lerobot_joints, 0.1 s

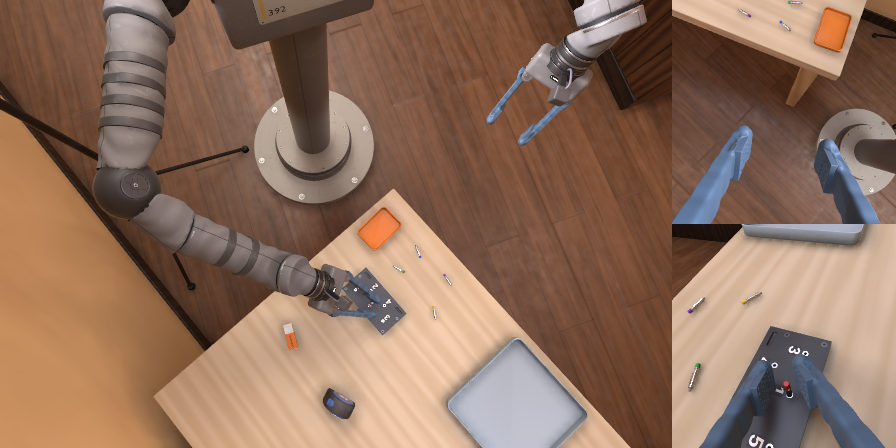R joints 90 26 -129 78 3 1 -85, 703 -44 43, 50 61 -61, 77 -64 1, 18. L joints 42 78 -27 124 129 -102 18, 441 328 246, 24 -34 -91, -82 -57 0, 60. Camera 637 -112 1053, -14 5 -99, 32 95 0
{"right_j1.pos": 90.1, "right_j2.pos": 25.5, "right_j3.pos": -128.8, "right_j4.pos": 78.3, "right_j5.pos": 3.3, "right_j6.pos": 0.7, "right_j7.pos": -85.2, "right_grip.pos": 15, "left_j1.pos": 42.2, "left_j2.pos": 77.7, "left_j3.pos": -26.7, "left_j4.pos": 123.6, "left_j5.pos": 128.8, "left_j6.pos": -101.6, "left_j7.pos": 18.1, "left_grip.pos": 48}

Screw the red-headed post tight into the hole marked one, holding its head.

{"right_j1.pos": 86.1, "right_j2.pos": 23.0, "right_j3.pos": -125.6, "right_j4.pos": 60.3, "right_j5.pos": -11.0, "right_j6.pos": 35.3, "right_j7.pos": -102.3, "right_grip.pos": 15, "left_j1.pos": 42.3, "left_j2.pos": 77.7, "left_j3.pos": -26.8, "left_j4.pos": 123.5, "left_j5.pos": 128.8, "left_j6.pos": -101.7, "left_j7.pos": 18.1, "left_grip.pos": 48}
